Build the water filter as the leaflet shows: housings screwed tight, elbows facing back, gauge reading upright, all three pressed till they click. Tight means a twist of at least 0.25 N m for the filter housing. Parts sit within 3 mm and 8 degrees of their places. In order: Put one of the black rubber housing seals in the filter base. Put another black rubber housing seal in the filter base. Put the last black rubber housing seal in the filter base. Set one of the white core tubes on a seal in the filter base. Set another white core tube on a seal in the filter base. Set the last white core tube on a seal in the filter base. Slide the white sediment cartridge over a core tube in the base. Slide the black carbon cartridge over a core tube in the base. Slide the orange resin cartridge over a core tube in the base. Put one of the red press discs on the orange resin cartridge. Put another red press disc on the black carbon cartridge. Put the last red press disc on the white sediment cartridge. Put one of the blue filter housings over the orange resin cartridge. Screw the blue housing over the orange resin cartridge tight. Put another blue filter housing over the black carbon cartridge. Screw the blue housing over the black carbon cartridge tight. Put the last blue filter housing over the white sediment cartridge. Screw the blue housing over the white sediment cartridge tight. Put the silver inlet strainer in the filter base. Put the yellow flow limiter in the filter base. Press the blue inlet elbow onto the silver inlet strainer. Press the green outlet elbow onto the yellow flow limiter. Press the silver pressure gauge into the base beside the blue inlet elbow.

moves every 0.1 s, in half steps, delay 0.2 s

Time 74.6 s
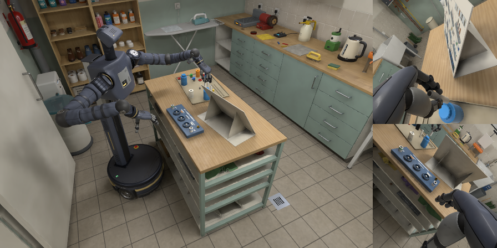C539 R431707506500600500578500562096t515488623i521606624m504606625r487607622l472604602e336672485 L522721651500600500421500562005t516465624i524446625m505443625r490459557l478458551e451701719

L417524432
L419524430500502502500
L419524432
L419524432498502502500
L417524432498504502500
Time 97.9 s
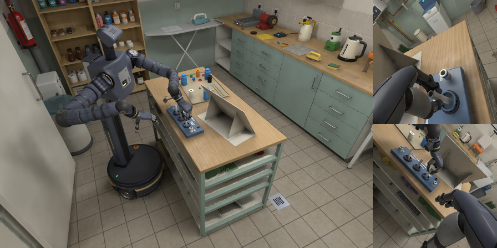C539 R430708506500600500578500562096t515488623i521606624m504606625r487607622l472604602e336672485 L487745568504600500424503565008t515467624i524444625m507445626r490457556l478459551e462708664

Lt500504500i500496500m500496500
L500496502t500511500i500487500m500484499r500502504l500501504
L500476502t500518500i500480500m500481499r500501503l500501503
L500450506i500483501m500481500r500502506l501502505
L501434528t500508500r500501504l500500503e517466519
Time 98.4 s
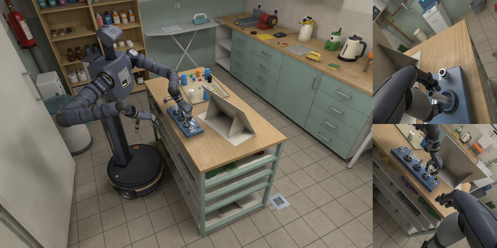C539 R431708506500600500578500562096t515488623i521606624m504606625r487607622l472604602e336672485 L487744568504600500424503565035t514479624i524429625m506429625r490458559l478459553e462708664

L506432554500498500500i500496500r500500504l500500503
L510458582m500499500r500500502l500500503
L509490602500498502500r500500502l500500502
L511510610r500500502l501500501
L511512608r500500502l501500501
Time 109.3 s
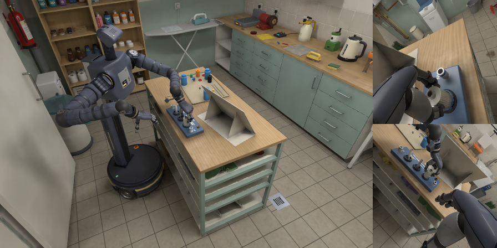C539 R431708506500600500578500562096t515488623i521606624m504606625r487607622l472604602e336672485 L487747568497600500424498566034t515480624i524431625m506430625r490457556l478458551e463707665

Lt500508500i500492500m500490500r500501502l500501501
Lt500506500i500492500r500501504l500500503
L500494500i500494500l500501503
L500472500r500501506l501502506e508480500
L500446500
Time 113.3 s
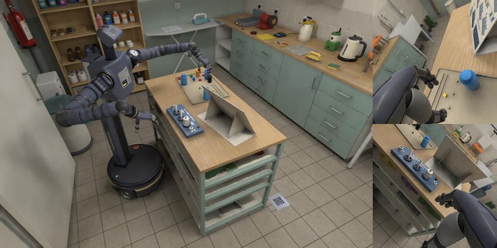C539 R431708506501600500578500562096t515488623i521606624m504606625r487607622l472604602e336672485 L528720693499600500408499539053t515487624i524420625m507419625r490459566l478461559e436687739

L533536601502492498500e498498502
L533538601502494498500
L532538599500494498500
L530544591500492500500
L526550579502492500500
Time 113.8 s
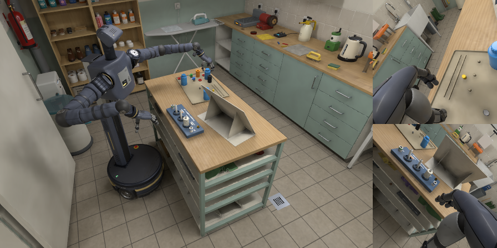C539 R430707506501600500578500562096t515488623i521606624m504606625r487607622l472604602e336672485 L537729720500600500406500533053t515487624i524420625m507419625r490459566l478461559e437689738

L516552549
L507546522
L502526506
L500508500
hold
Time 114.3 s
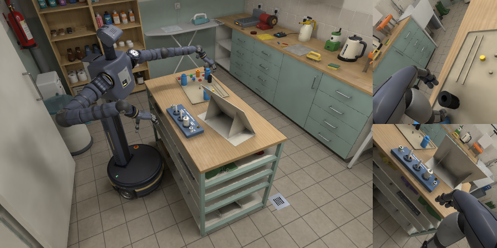C539 R431708506500600500578500562096t515488623i521606624m504606625r487607622l472604602e336672485 L541742734499600500404499530053t515487624i524420625m507419625r490459566l478461559e441693733

hold
L502516500
L502532498
L502540498
L502540500
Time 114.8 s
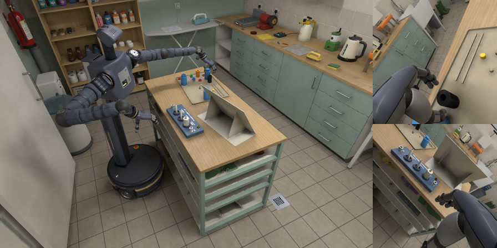C539 R430708506501600500578500562096t515488623i521606624m504606625r487607622l472604602e336672485 L542745734500600500404500529053t515487624i524420625m507419625r490459566l478461559e442694732

L500536500
L500526500
hold
L500504498
hold
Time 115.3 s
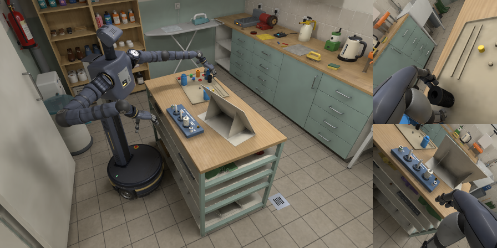C539 R431708506500600500578500562096t515488623i521606624m504606625r487607622l472604602e336672485 L542754734500600500404500529053t515487624i524420625m507419625r490459566l478461559e442697730

hold
L498502500t500495500i500505500m500505500
L498504500
Lt500495500i500505500m500505500
Lt500496500i500504500m500505500
Lt500497500i500504500m500505500
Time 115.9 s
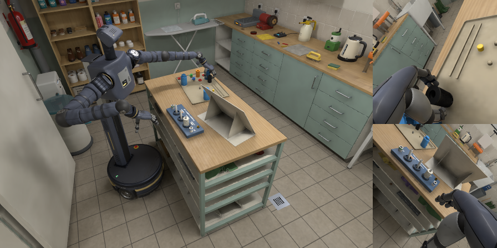C539 R431708506500600500578500562096t515488623i521606624m504606625r487607622l472604602e336672485 L542754734500600500404500529044t515483624i524424625m507423625r490459566l478461559e442697730

Lt500497500i500504500m500505500
Lt500497500i500504500m500506500
Lt500496500i500504500m500506499
Lt500501500i500504500m500500499
L500496500t500499500i500499500m500502499
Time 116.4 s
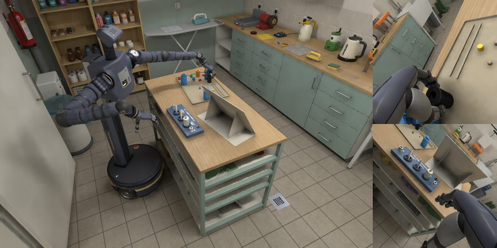C539 R431708506500600500578500562096t515488623i521606624m504606625r487607622l472604602e336672485 L542754734500600500404500529034t515480624i524430625m507430626r490459566l478461559e442697730

L500476500t500492499i499502500m499505499r500500499l500500499
L500450498t501484497i499505499m499508498r500500497l501500497
L491432478t501481496i499508498m499509497
L480428455500502500500m500509497r500500497l501499497e472468535
L467448429500504500500i499509498m500510497r500500497e466470538
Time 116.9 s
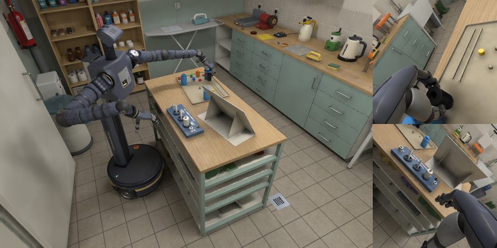C539 R431708506500600500578500562096t515488623i521606624m504606625r487607622l472604602e336671485 L541745732500600500404500529032t515478624i524431625m506431625r490459564l479461557e440694733

L460470412498506500500i499508498r500500497l500500498
L458486402498506500500r500500497l500500498
L458488402498506500500
L458484402500506500500t501482496r500499497l500499498
L458482404500504502500
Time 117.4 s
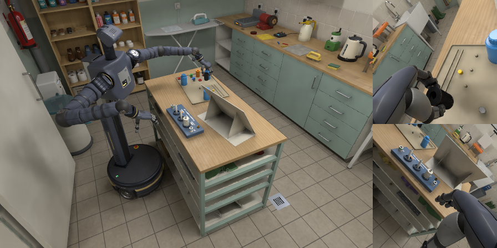C539 R431708506500600500578500562096t515488623i521606624m504606625r487607622l472604602e336671485 L531737709500600500406500534032t515479624i524432625m506431625r490460560l479460554e432689741

L458484402498504502500
L458484402498506500500r499499498l500499498
L458486402500506500500
L458484404500506500500
L458484404500506502500
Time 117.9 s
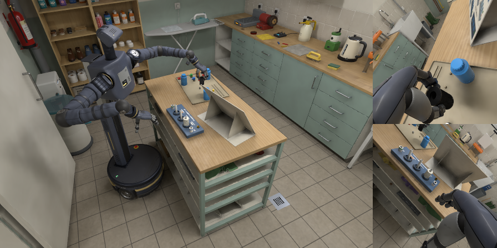C539 R431708506500600500578500562096t515488623i521606624m504606625r487607622l472604602e336671485 L519733683500600500408500538032t515479624i524432625m506431625r490458556l478458551e433689740

L458484402500506502500e531512475
L460486402498506500500
L460484404
L458484404500504500500
L458484402500506502500
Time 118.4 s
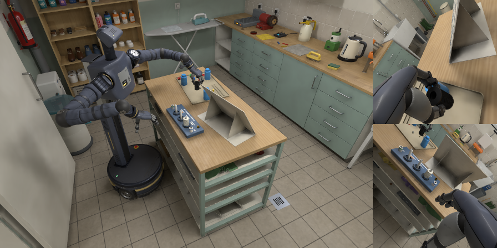C539 R431708506500600500578500562096t515488623i521606624m504606625r487607622l472604602e336672485 L508729657500600500409500542032t515479624i524432625m506432625r490458556l478458551e441694733

L458484402500506502500
L458484402500506500500
L458484402500506500500
L458484404500506500500
L456484404500506500500e542506420
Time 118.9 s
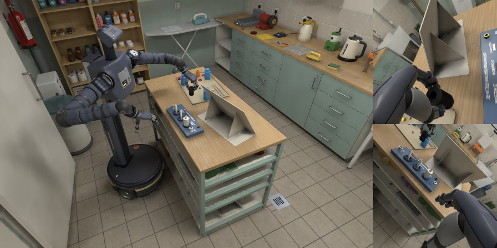C539 R431708506500600500578500562096t515488623i521606624m504606625r487607622l472604602e336672485 L496724630500600500412500547032t515479624i524432625m506432625r490458556l478458551e453700716

L456486404500506500500e538504414
L458484402e536502408
L460484402500504500500
L460486406500506500500
L460486412500506500500
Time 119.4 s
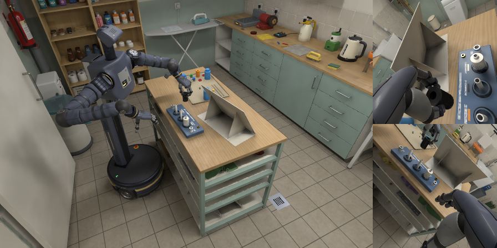C539 R431708506500600500578500562096t515488623i521606624m504606625r487607622l472604602e336672485 L485720604500600500414500551032t515479624i524432625m506432625r490458556l478458551e463701692

L469488431
L478492451498502500500
L489494474498502500500
L496496494
hold
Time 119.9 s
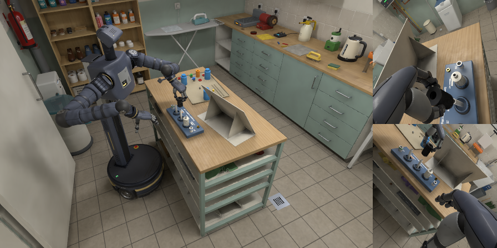C539 R430708506500600500578500562096t515488623i521606624m504606625r487607622l472604602e336672485 L477718587500600500416500554032t515479624i524432625m506432625r490458556l478458551e466701675

L500500502
L498502500500500498500
L494514496501500486500
L486528495501500474500
L480536495503500470500
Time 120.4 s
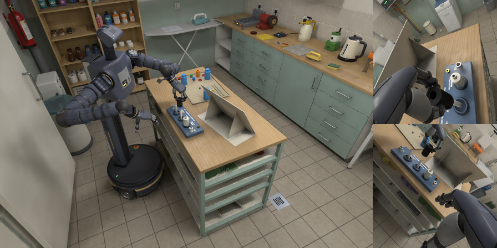C539 R431708506500600500578500562096t515488623i521606624m504606625r487607622l472604602e336672485 L477719587504600500416503554032t515479624i524432625m506432625r490458556l478458551e466701675

L478536495507500468500
L480532495507500470500e497504482
L484524495507500478500t500482496r500499500
L492512498503500488500
L498506500502500496500
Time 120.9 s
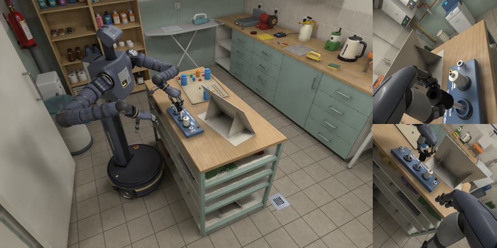C539 R431708506500600500578500562096t515488623i521606624m504606625r487607622l472604602e336672485 L473727586531595505420523555032t515479624i524432625m506432625r490458556l478458551e464704672

L504502502
L508500504
L508500504
L508500502500500502500
L510500504496500510500
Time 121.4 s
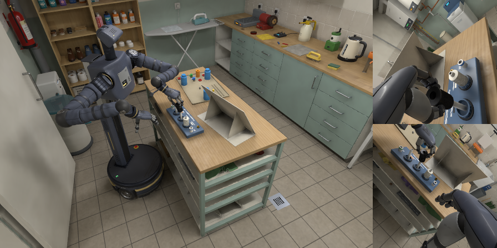C539 R431708506500600500578500562096t515488623i521606624m504606625r487607622l472604602e336672485 L474728586532594505420524555032t514478624i524432625m506431626r490457556l478458551e464704673

L512500503493500522500
L516502505493500530500
L516502505491500532500
L516502505491500530500
L512502503491500526500
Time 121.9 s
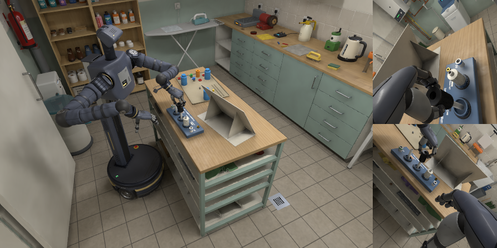C539 R431708506500600500578500562096t515488623i521606624m504606625r487607622l472604602e336672485 L477729587512599501416510554031t514478624i524432625m506431626r490457556l478458551e464705677

L508500502495500516500
L502500502498500506500
hold
hold
L500518500
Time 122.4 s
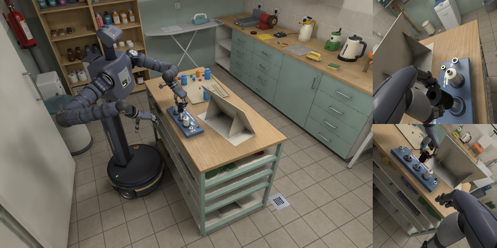C539 R431708506500600500578500562096t515488623i521606624m504606625r487607622l472604602e336672485 L478729587499600497416501554031t514478624i524432625m506431626r490457556l478458551e463706679

L500536500
L498548500e492516508
L498548502t502482496m500509497
L498546502
L500540500
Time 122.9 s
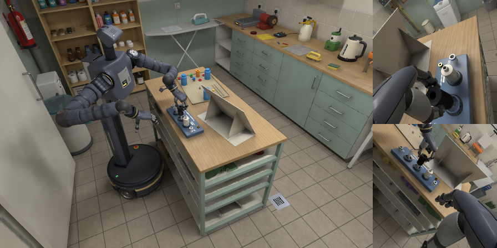C539 R431708506500600500578500562096t515488623i521606624m504606625r487607622l472604602e336672485 L478739587499600497416501554031t514478624i524432625m506431626r490457556l478458551e462710681

L500532500
L500524500
L500514502
hold
hold
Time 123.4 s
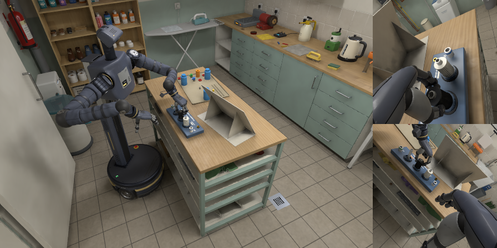C539 R431708506500600500578500562096t515488623i521606624m504606625r487607622l472604602e336672485 L478746587499600497416501554032t515478624i524432625m506431626r490457556l478458551e460713682

hold
L500502500t501491498i499504499m500504499
L500504500t501500500i500501500m500501500
Lt500501500i500498500m500499500
Lt500502500i500497500m500497500
Lt499503500i500496500m500496500
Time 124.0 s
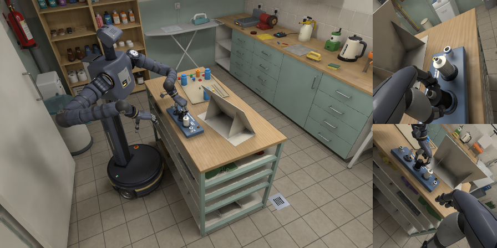C539 R431708506500600500578500562096t515488623i521606624m504606625r487607622l472604602e336672485 L478747587499600497416501554034t515481624i524431625m506431626r490457556l478458551e459714682

Lt500507500i500492500m500490500r500501502l500501501
Lt500507500i500491500m500490500r500501504l501503503
L500496500t500504500i500493500m500493499l501502505
L500474500t500501500r500501506
L500448506l500500502
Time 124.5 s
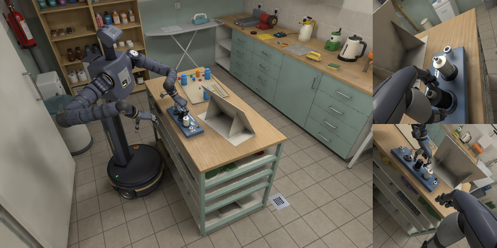C539 R431708506500600500578500562096t515488623i521606624m504606625r487607622l472604602e336672485 L478747587499600497416501554053t515488624i524421625m506419626r490458560l479461554e459714682

L505432528r500501505l500500502
L511430556r500500502
L516456583r500500502l500500502e497470576
L521486603502498500500m500501500e484476599
L523502611l501500502
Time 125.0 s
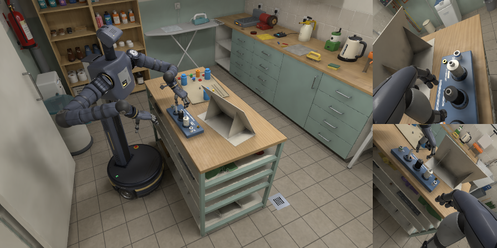C539 R430708506501600500578500562096t515488623i521606624m504606625r487607622l472604602e336672485 L480732598500600497416502554053t515488624i524420625m506419625r490459565l478461557e461707691

L523506609500498502500
L523508607
L523508607502498500500
L523508609
L523508609
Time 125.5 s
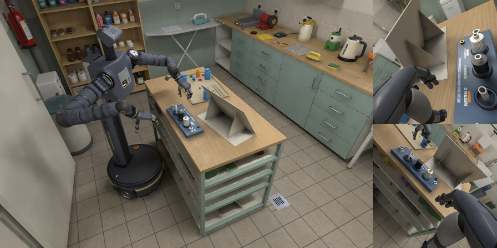C539 R431708506500600500578500562096t515488623i521606624m504606625r487607622l472604602e336672485 L487733627499600497415501552053t515488624i524420625m506419625r490460566l479461559e450701720

L521506609500498500500
L521506607e433444575
L523506607500498500500
L523506609
L523508609502498500500
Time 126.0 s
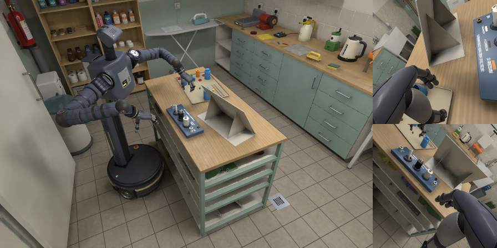C539 R430707506501600500578500562096t515488623i521606624m504606625r487607622l472604602e336672485 L493735657500600498414501551053t515488624i524420625m506419625r490460566l479461559e432688741

L523508609
L523508609500498500500
L523508609
L523506607500498500500
L523506607
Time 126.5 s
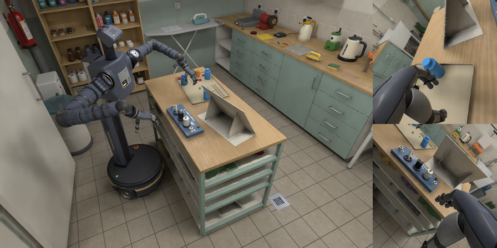C539 R430708506501600500578500562096t515488623i521606624m504606625r487607622l472604602e336672485 L499737686500600498413501550053t515488624i524420625m506419625r490460566l479461559e418675750

L523508609502498500500
L523508609
L521506609502498500500
L521506607
L523508607500498500500
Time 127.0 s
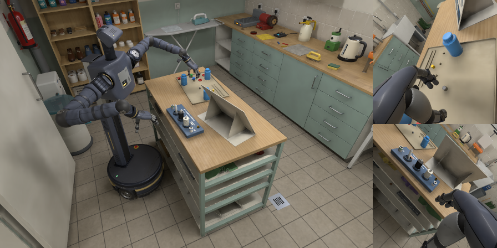C539 R431708506501600500578500562096t515488623i521606624m504606625r487607622l472604602e336672485 L505739716500600499412500548053t515488624i524420625m506419625r490460566l479461559e412669752

L523508607500498500500
L523508609
L523508607502498500500
L523506605
L521506599
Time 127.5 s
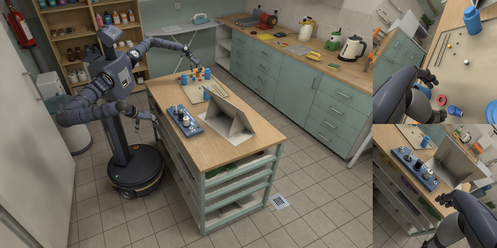C539 R431707506501600500578500562096t515488623i521606624m504606625r487607622l472604602e336672485 L511741745500600499411500546053t515488624i524420625m506419625r490460566l479461559e416674751

L516506581
L511506558502498500500
L505502530
hold
hold
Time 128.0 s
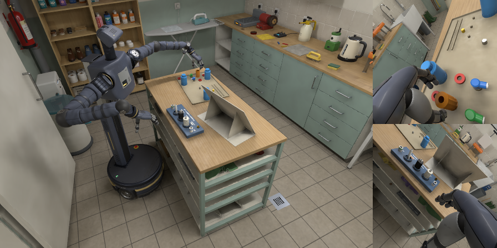C539 R431708506500600500578500562096t515488623i521606624m504606625r487607622l472604602e336672485 L515743764500600499411500546053t515488624i524420625m506419625r490460566l479461559e424682747

hold
L500516502
L502532502
L502540500
L502540500
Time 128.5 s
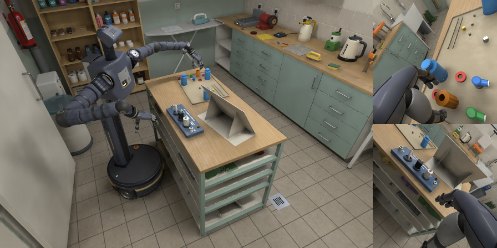C539 R430708506501600500578500562096t515488623i521606624m504606625r487607622l472604602e336672485 L515746764500600500411500546053t515488624i524420625m506419625r490460566l479461559e425683746

L500534502
L500526500
hold
L500504500
hold
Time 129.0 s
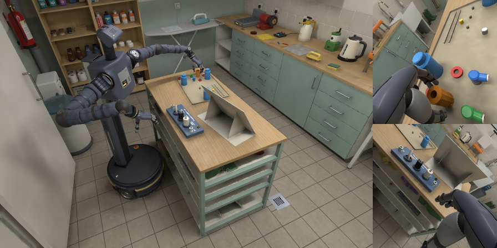C539 R431708506500600500578500562096t515488623i521606624m504606625r487607622l472604602e336672485 L516754764500600499411500546053t515488624i524420625m506419625r490460566l479461559e427687745

hold
L500502498t500496500i500504500m500504500
Lt500495500i500505500
L500502498t500495500i500505500m500504500
Lt500496500i500505500m500504500
Lt500496500i500505500m500504500
Lt500496500i500505500m500504500
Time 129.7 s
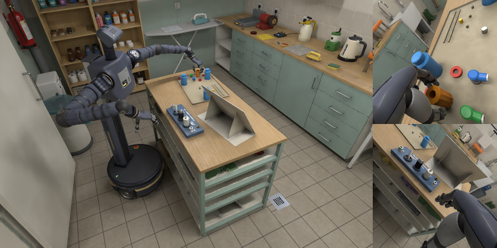C539 R431708506500600500578500562096t515488623i521606624m504606625r487607622l472604602e336672485 L516754764500600500411500546043t515483624i524425625m506424625r490460566l479461559e427687745

Lt500496500i500505500m500504500
Lt500495500i500505500m500504500
Lt500500499i499500500m500504500
L500496500t500498499i499502499m501500500
L500474500t501491498i499505499m500502499r500500499l500500499e496480506
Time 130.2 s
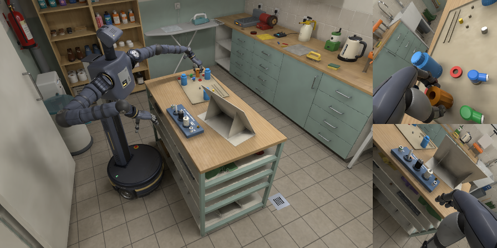C539 R431708506500600500578500562096t515488623i521606624m504606625r487607622l472604602e336672485 L516754764500600500411500546034t515480625i524430626m506430625r490460566l479461559e427687745

L498448496t501483497i499508498m500505498r500500497l500500497
L491430476t502481496i499509498m500507498
L484430449i499510498m500507498r500500497l501500497
L476448423500502500500r500500497
L472472403r500500497l501499498
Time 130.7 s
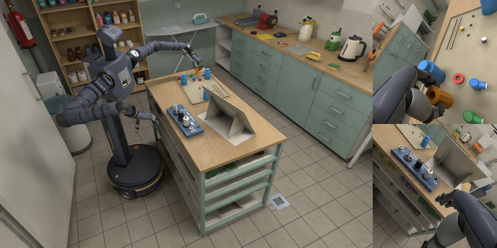C539 R431707506500600500578500562096t515488623i521606624m504606625r487607622l472604602e336672485 L514741758500600500411500545032t515477624i524430625m506430625r490460563l479461556e420678749

L469486395r500500497l500499498
L467486395
L467484395500502500500t501483496r500499497l500500498
L469484393
L469484393498502500500
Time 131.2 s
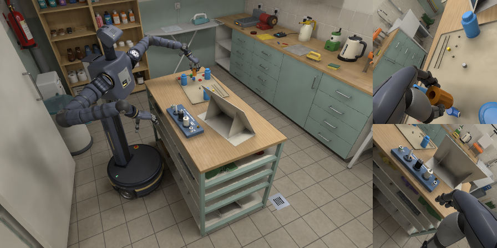C539 R431708506500600500578500562096t515488623i521606624m504606625r487607622l472604602e336672485 L506736732500600501411500546032t515477624i524431626m506430625r490460559l479460553e409667753

L469484395r500499498l500499499
L469486397
L469486395
L469484395498502500500m500508497r499499499l500499499
L469484395
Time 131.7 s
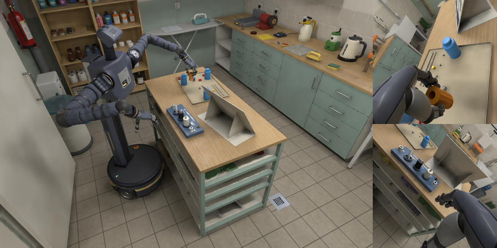C539 R431707506500600500578500562096t515488623i521606624m504606625r487607622l472604602e336672485 L497732703500600500412500547032t515477624i524431626m506430625r490458556l478459551e409665753

L469484397
L469486395500502502500
L469486395
L469484397
L469484397e568558463
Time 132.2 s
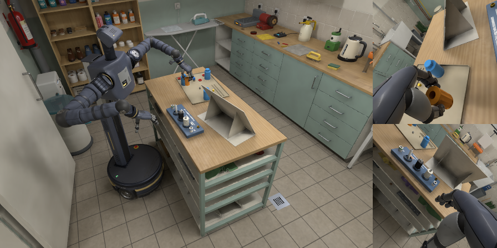C539 R430707506500600500578500562096t515488623i521606624m504606625r487607622l472604602e336672485 L489728675500600500413500549032t515477624i524431626m506430625r490457556l478458551e418675750

L469486395498502500500
L469484395
L467486395
L469486395
L469484395500502500500
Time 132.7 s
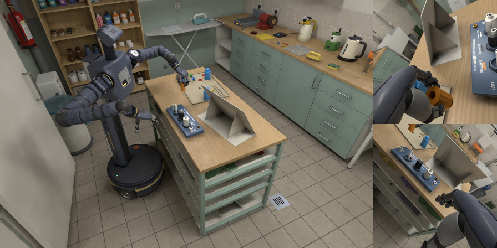C539 R431708506500600500578500562096t515488623i521606624m504606625r487607622l472604602e336672485 L480724647500600499413500549032t515477624i524431626m506430625r490457556l478458551e438692736

L469484395
L467484397e571522387
L469486399e561514385
L472486405500502500500e549508390
L476488423e534502410
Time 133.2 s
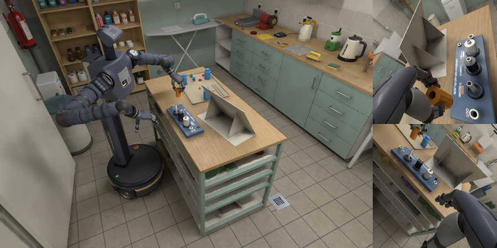C539 R431708506500600500578500562096t515488623i521606624m504606625r487607622l472604602e336672485 L472720619500600499413500550032t515477624i524431626m506430625r490457556l478458551e458701707

L484492447
L491496474
L496498494
hold
hold
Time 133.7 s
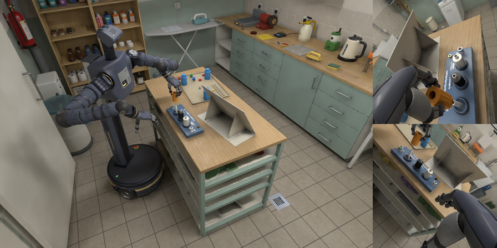C539 R431708506500600500578500562096t515488623i521606624m504606625r487607622l472604602e336672485 L468718606500600500414500551032t515477624i524431626m506430625r490457556l478458551e463701692

L492514496501500486500
L482528491503500472500
L476536491506500466500
L476536493509500468500
L480532495509500472500
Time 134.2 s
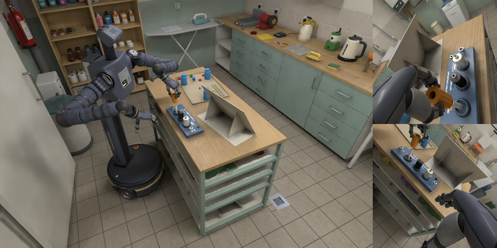C539 R431708506500600500578500562096t515488623i521606624m504606625r487607622l472604602e336672485 L466723605516599502415513551032t515477624i524431626m506430625r490457556l478458551e463704690

L486524497507500478500
L492514498503500486500
L498506500
L502502502
L506500504
